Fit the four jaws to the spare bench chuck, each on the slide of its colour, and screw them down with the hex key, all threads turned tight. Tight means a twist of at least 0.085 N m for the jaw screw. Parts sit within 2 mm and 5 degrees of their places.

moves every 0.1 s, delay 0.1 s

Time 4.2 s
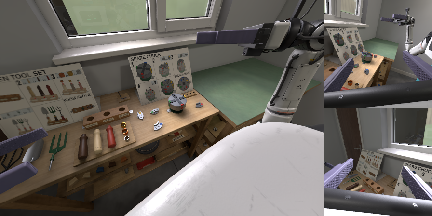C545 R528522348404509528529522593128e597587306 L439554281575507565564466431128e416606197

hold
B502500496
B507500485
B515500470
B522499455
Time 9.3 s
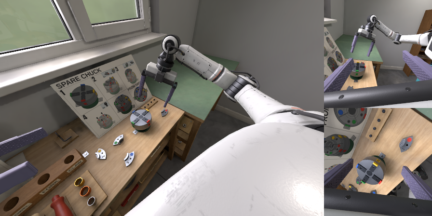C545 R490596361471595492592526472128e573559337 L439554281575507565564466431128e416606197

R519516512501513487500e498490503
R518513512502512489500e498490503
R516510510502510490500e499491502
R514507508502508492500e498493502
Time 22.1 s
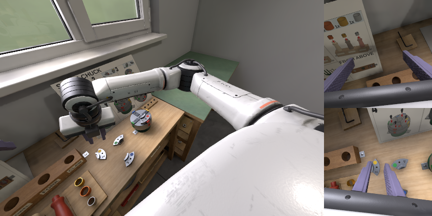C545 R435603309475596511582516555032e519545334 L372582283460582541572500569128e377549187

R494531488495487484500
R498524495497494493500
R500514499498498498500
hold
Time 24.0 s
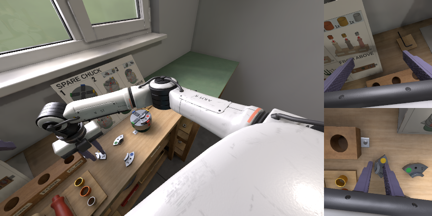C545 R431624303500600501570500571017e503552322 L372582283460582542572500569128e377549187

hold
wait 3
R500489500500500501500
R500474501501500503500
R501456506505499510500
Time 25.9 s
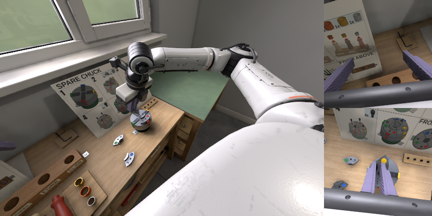C545 R469592345474595518559500581011e560537342 L372582283460582542572500569128e377549187

R514513507490499485500
R506509501496500493500
hold
R500500500500500499500
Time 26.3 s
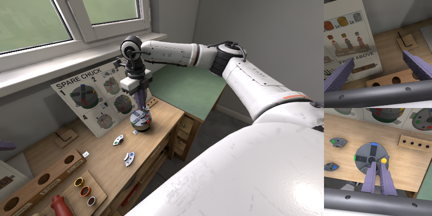C545 R477597350499600500558501582011e553536342 L372582283460582542572500569128e377549187

hold
hold
R499506500
R499512499
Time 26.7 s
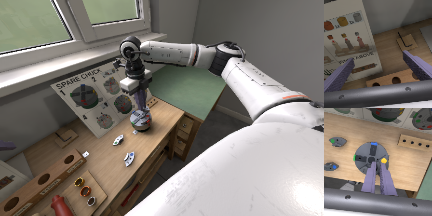C545 R477597350500600499558500582011e552536342 L372582283460582542572500569128e377549187

R499514499
R500512500
R500509500
R500507500
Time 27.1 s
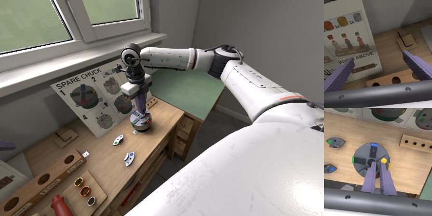C545 R477602350500600500558500582011e552539342 L372582283460582542572500569128e377549187

R500506500
R500505500
R500503500
hold
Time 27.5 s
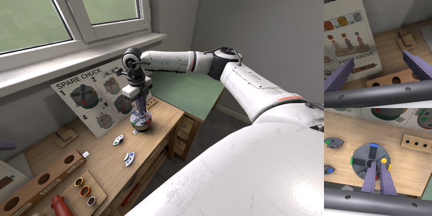C545 R477605350500600500558500582011e552540342 L372582283460582542572500569128e377549187

hold
R500502500500500500511
R500501500
hold
L500500500
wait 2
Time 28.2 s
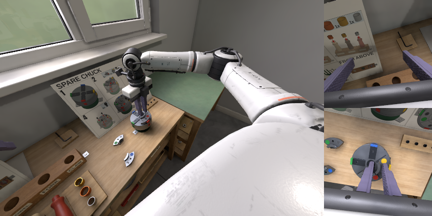C545 R477605350500600500558500582022e552540342 L372582283460582542572500569128e377549187

hold
hold
R500491500500501501510
R499482498502503503500
R494482489508513513500
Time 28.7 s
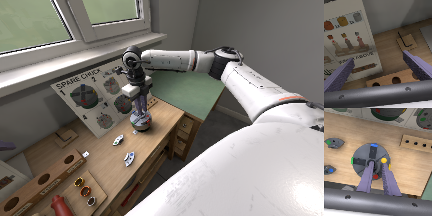C545 R477603350499600500559501581022e552540342 L372582283460582542572500569128e377549187

R489485479514523523500
R486486468512529527500
R485488459505532527500
R484497453493535523500e499509500
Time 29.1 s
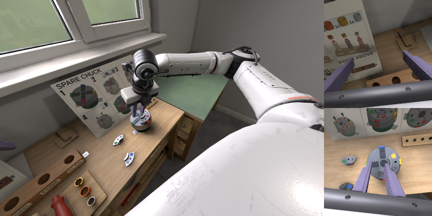C545 R472596339470593523582512556032e564539342 L372582283460582542572500569128e377549187

R485506449483536516500
R485516445478535502500
R486522443477532490500
R490532448479527481500
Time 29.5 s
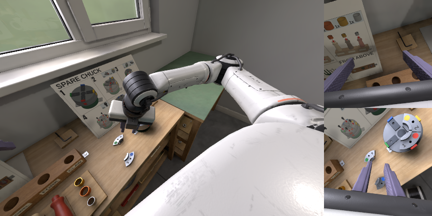C545 R466598319465592521594533510032e554544342 L372582283460582542572500569128e377549187

R495539458482522477500
R498536475488514482500
R500528490494507491500
R501515498498503497500
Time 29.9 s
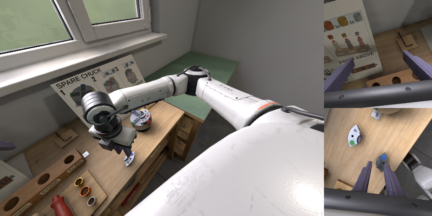C545 R463615301499600501596501471032e530552337 L372582283460582541572500569128e377549187

hold
R500500500
hold
R500501500
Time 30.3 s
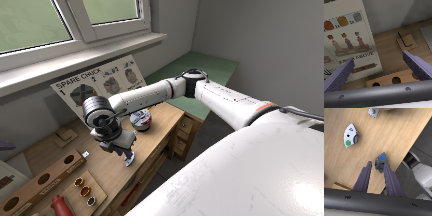C545 R463617301500600500595500469032e529554337 L372582283460582542572500569128e377549187

R500507500
R500513500
R500515501
R500514501
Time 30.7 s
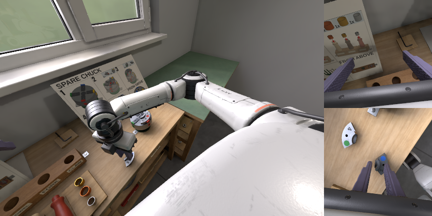C545 R463621301500600500595500470032e529555336 L372582283460582542572500569128e377549187

R500508500499499501500
hold
R500500500500500500500
R499500500500500500468
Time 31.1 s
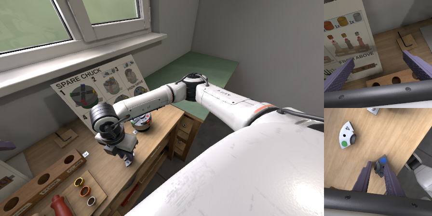C545 R463624301499600499596500470032e530557336 L372582283460582542572500569128e377549187

hold
hold
hold
hold
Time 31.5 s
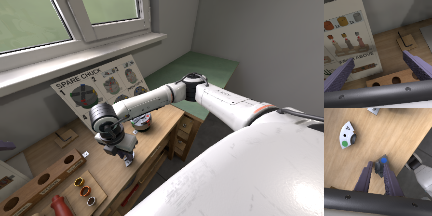C545 R463624301499600499596500470017e530557336 L372582283460582542572500569128e377549187

hold
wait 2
R500488500501499501500
R500474502502496502500
R500457508506486507500e510473509
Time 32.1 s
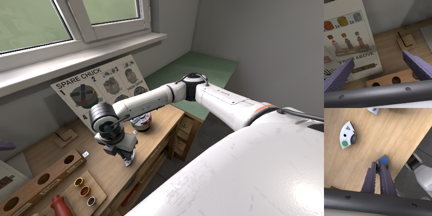C545 R463622301499600500596501471011e530556336 L372582283460582542572500569128e377549187

R500447514510475512500
R500452522513468514500
R501464529516464512500
R503475532519463509500
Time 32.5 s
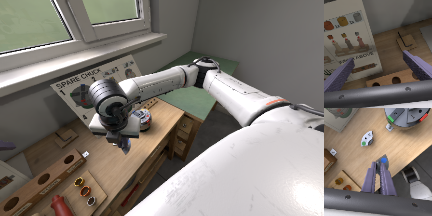C545 R463602307481598511598518505011e538545341 L372582283460582542572500569128e377549187

R504483532520462505500
R504487530520462499500
R503489527520462493500e520485501
R503492525520462490500e513485500
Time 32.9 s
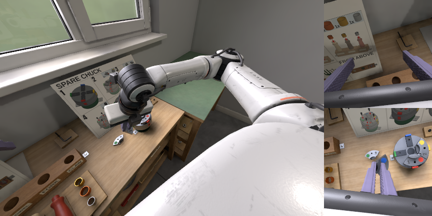C545 R465594321464591522576515563011e554540342 L372582283460582542572500569128e377549187

R503495525519462488500e511489500
R503500524517461487500e508491499
R503502524515461485500
R503502525511462483500
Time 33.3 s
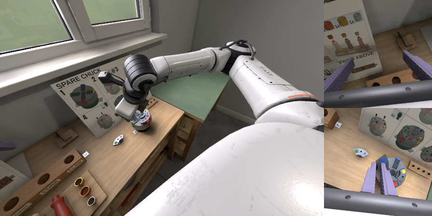C545 R466592332466590527528483594011e559534342 L372582283460582542572500569128e377549187

R504503525507462481500
R505503524502461480500
R506502523497462480500
R505502519494463481500
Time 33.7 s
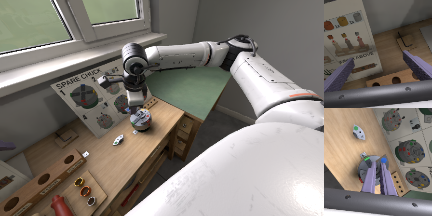C545 R468593342478596519466475591011e557531342 L372582283460582542572500569128e377549187

R505503514492466482500
R504507508494475487500
R502510503496485493500
R501507501
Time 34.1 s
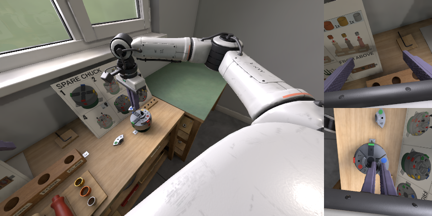C545 R470595349498600501424498565011e546531342 L372582283460582541572500569128e377549187

R500502500500498500500
hold
R500499500
R500500500
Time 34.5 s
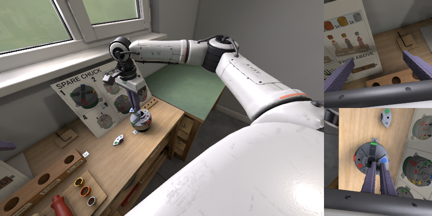C545 R470597349500600500420501560011e545532342 L372582283460582542572500569128e377549187

R500505500500499499500
R501511499
R500513499
R500512499
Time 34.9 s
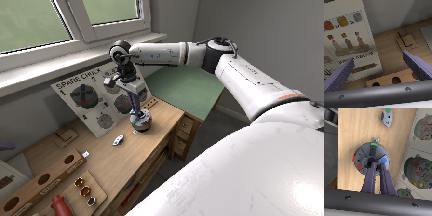C545 R470600349501600500419501559011e544533342 L372582283460582542572500569128e377549187

R500509500
R500506500
R500505500
R500505500
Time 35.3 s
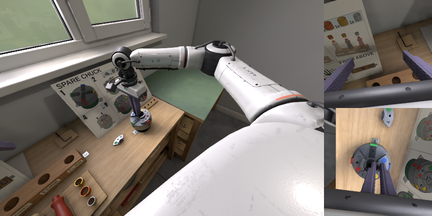C545 R470604349501600500419501559011e544535342 L372582283460582542572500569128e377549187

R500503500
hold
hold
R500501500500499500511
R500500500
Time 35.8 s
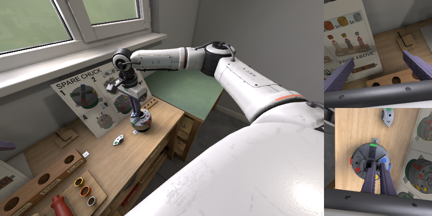C545 R470605349501600500419501559011e544536342 L372582283460582542572500569128e377549187

hold
hold
hold
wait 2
R498490499501500502510
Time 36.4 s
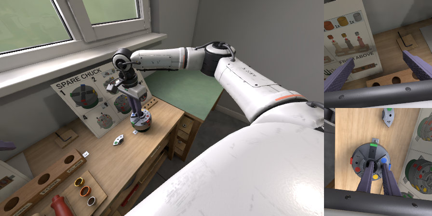C545 R470605349501600500419501559022e544536342 L372582283460582542572500569128e377549187

R494481495504500505500
R479478481508500513500
R464482464511500519500
R462496453506496510500e480495497
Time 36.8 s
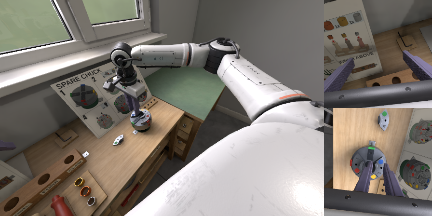C545 R466599345491599507419489558032e547533342 L372582283460582542572500569128e377549187

R467513450498492497500
R476533459493493488500
R487545471491496485500
R494541484493498490500
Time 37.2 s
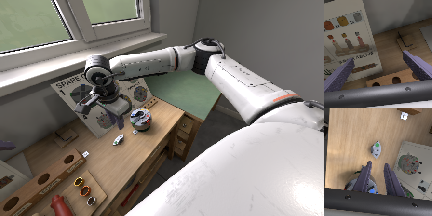C545 R452603326490599507415488552032e532534339 L372582283460582542572500569128e377549187

R499530493497499495500
R501516499
R500505500
hold
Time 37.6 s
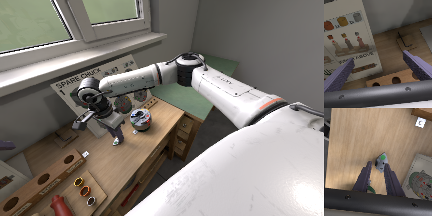C545 R450617321501600500414501550032e523541336 L372581283460582542572500569128e377549187

hold
R500507500
R500514500500499501500
R500516500
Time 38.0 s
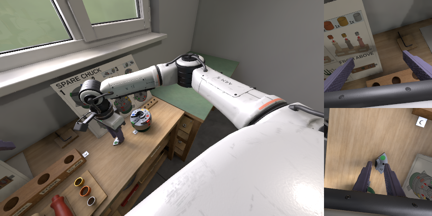C545 R450619321500600500413500550032e523542336 L372582283460582542572500569128e377549187

R500513500
R499508499
hold
hold
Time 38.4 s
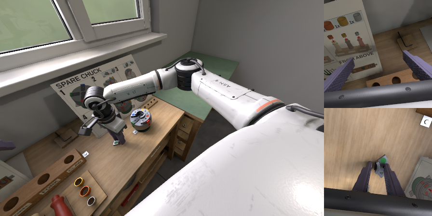C545 R450624321499600500413499550032e523544336 L372582283460582542572500569128e377549187

R501500501500500500468
hold
R500500500
hold
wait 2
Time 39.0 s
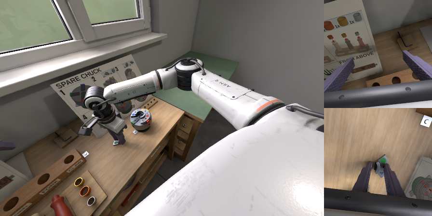C545 R450624321499600500413499550032e523545336 L372582283460582542572500569128e377549187

hold
hold
hold
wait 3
R500491500
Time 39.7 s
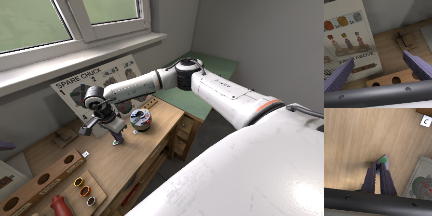C545 R450624321499600500413499550011e523545336 L372582283460582542572500569128e377549187

R500479500500499501500
R500462502502494503500
R503450505505488506500
R508450512509481510500
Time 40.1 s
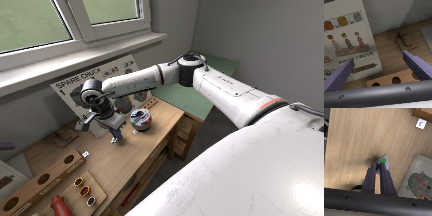C545 R450615321497600501411497546011e525540337 L372582283460582542572500569128e377549187

R514457517511475513500
R518470520511469510500
R520482521512465504500
R519491520511464498500e530494503
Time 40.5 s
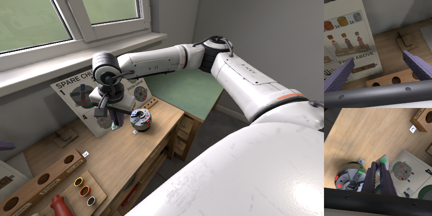C545 R456596328478597512403477509011e542531341 L372581283460582542572500569128e377549187

R517494517509464494500e520494501
R518496517506464489500e510494500
R519498518502465485500e500493499
R518500516497467483500e491496499
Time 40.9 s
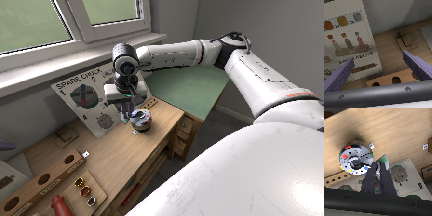C545 R464594336479597512412487454011e552530342 L372582283460582542572500569128e377549187

R516502512495470484500
R511507507496479489500
R505511503498489494500
R501507501499495497500
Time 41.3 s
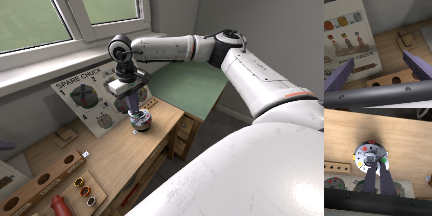C545 R471595341498600501438499422011e548529342 L372582283460582542572500569128e377549187

R500502500
R500500500
hold
R500501500
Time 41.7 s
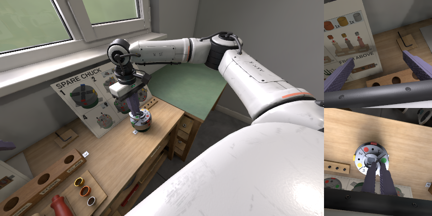C545 R471597341500600500441500419011e546530342 L372582283460582542572500569128e377549187

R501506501501501500500
R502511501501502500500
R501513500
R500512500
